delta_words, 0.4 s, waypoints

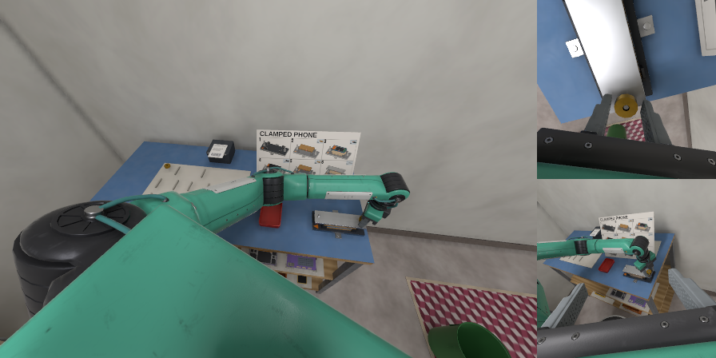R 511 186 3, -46 45 77, 89 18 42, 110. L 368 636 326, 0 100 2, 55 -1 83, 40. Base. Head 30 50. Camera 1558, 0 77 64, 100 0 0

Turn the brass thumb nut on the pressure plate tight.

R right 0 tipaway 0 L right 1 near 1 ccw 10 close 25 B500500500
